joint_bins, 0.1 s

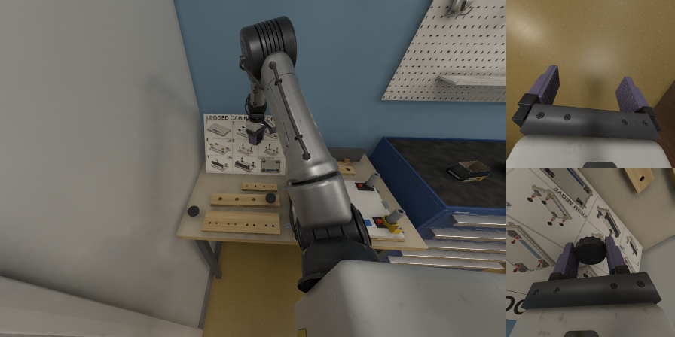R joints -28 139 -66 89 17 44 130, 212 -751 1037, 0 0 -100, 56 83 0, 45. L joints 24 -11 138 48 6 9 140, 76 359 392, -31 43 -84, 93 31 -19, 94. Torso joints 337. Base. Head -85 44. Camera 168 -82 1491, 6 -72 -69, -100 -9 0

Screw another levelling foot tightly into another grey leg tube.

128 128 128 128 128 128 128 108 128 128 128 128 128 128 128 255 128 127 139 116 128 128
